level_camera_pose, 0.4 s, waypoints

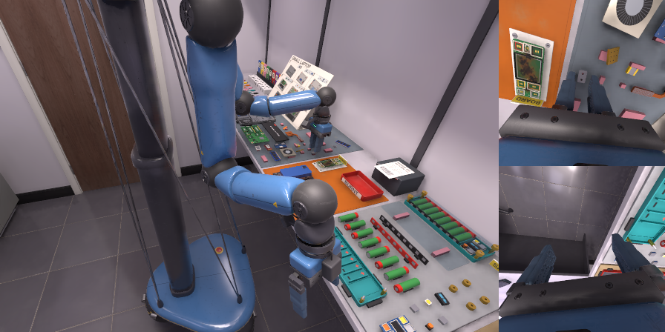R 155 514 269, 16 97 -20, 78 0 63, 94. L 299 563 925, 0 100 0, -42 0 91, 24. Base. Camera 602, 2 59 81, 100 -3 0
R539628317516597480578500563094 L575641481500600500458500591024 B500500500

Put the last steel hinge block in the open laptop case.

L575645481
